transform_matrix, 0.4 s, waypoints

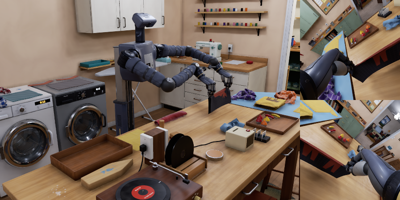R 571 78 165, 14 -3 -99, 97 -20 14, 0, tips 15 42 125, 22 49 125, 5 50 126, -13 47 122, -28 49 109. L 622 319 165, 13 -3 -99, -97 20 -14, 0, tips 12 -46 123, 22 -52 126, 1 -52 126, -12 -47 122, -28 -49 109. Base. Camera 1101 -1812 734, -45 84 -30, 88 47 -2
right matrix: 0.202 0.969 0.140 0.571 0.979 -0.200 -0.028 0.078 0.001 0.143 -0.990 0.165; gripper: 0.000; thumb: 0.015 0.042 0.125; index: 0.022 0.049 0.125; middle: 0.005 0.050 0.126; ring: -0.013 0.047 0.122; little: -0.028 0.049 0.109
left matrix: -0.203 -0.970 0.132 0.622 -0.979 0.201 -0.031 0.319 0.003 -0.135 -0.991 0.165; gripper: 0.000; thumb: 0.012 -0.046 0.123; index: 0.022 -0.052 0.126; middle: 0.001 -0.052 0.126; ring: -0.012 -0.047 0.122; little: -0.028 -0.049 0.109
base: 0.000 0.000 0.000

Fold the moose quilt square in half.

right matrix: 0.202 0.969 0.140 0.567 0.979 -0.200 -0.028 0.079 0.001 0.143 -0.990 0.161; thumb: 0.020 0.078 0.105; index: 0.018 0.029 0.116; middle: 0.005 0.040 0.120; little: -0.028 0.050 0.109
left matrix: -0.203 -0.969 0.144 0.617 -0.979 0.200 -0.034 0.320 0.004 -0.147 -0.989 0.161; thumb: 0.020 -0.079 0.105; index: 0.018 -0.029 0.115; middle: 0.005 -0.041 0.120
